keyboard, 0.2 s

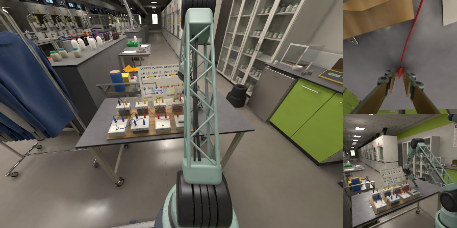R 267 614 855, 48 86 -14, 26 1 97, 26. Base. Camera 645, 0 63 78, 100 0 0

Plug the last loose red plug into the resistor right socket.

> f1
